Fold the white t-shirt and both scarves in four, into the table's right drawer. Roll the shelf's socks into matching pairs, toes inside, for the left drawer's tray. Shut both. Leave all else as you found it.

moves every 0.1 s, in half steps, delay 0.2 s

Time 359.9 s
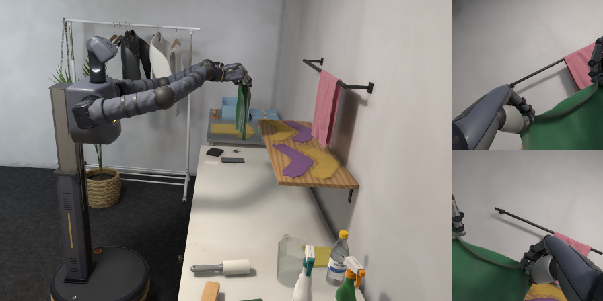C520 R530588717561572533576435500000t516544622i523555625m503553624r488554620l472555608e441588640 L530588764570566474431572499000t514460624i522449626m504449627r487448620l472447609e416614815

R508526483498502500500 L506528482500500502500
R514550463 L512552461500500504500
R519560452498502500500 L517562449
R521560450498502500500 L519560450500502504500
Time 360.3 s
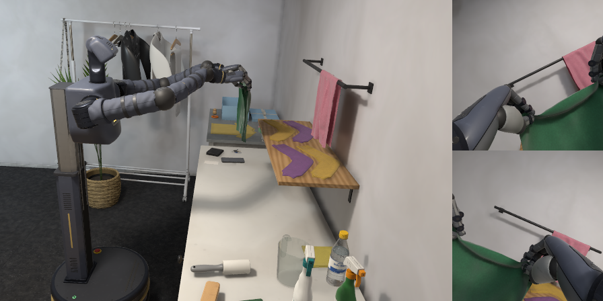C520 R531593713561572532576435500000t516544622i523555625m503553624r488554620l472555608e442591636 L531593760569567474430572499000t514460624i522449626m504449627r487448620l472447609e417616814

R517558453496502500500e493532409 L515560453501502506500
R512556459e490530413 L510558457501500506500
R512556461498502500500e490532419 L510558457500500504500
R514556457496502500500e488532420 L512558457500500504500
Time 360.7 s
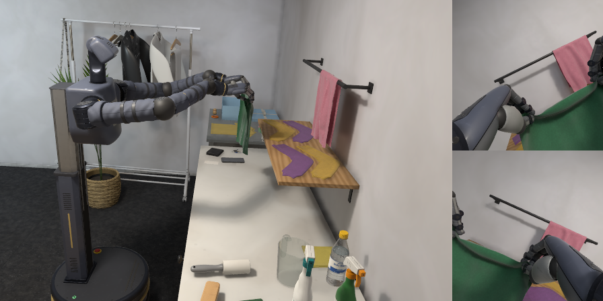C520 R534605702562572530576435500000t516544622i523555625m503553624r488554620l472555608e442598627 L534605748567570474428569500000t514460624i522449626m504449627r487448620l472447609e421622809

R514556455496502500500e485532422 L514558455500500504500
R514554455498502500500e485534426 L514556455500500504500
R512554459498502500500e481534426 L512556457502500504500
R510552459498502500500e483532432 L510556459502500504500
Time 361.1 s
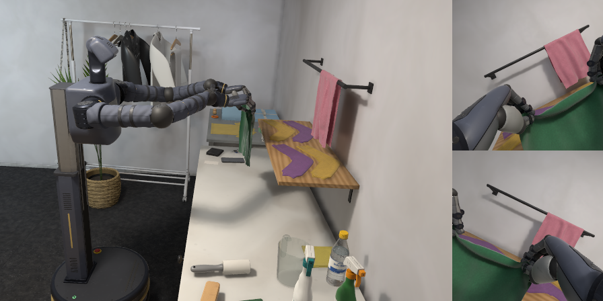C520 R536617692563573527576435500000t516544622i523555625m503553624r488554620l472555608e442604619 L536617738565571474426567500000t514460624i522449626m504449627r487448620l472447609e425628803

R510554457498502500500e479534430 L508556457500500504500
R512556455e477534429 L510556455
R513554451e473532431 L513554451e527514448
R513558449e470534433 L511558449e533528429
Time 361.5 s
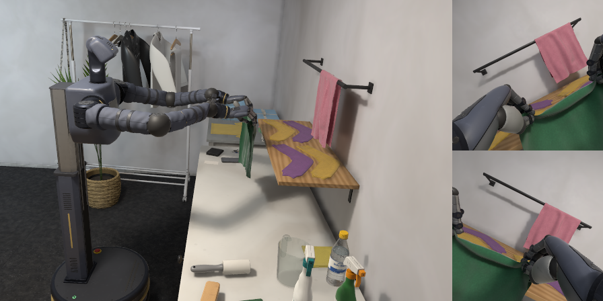C520 R538628682563573526575434500000t516544622i523555625m503553624r488554620l472555608e440610612 L538628728563573474424566500000t514460624i522449626m504449627r487448620l472447609e429633796

R513554449 L511552451
R513552449 L509558449500500502500
R511554451500500502500 L511554453
R510552455 L510552455
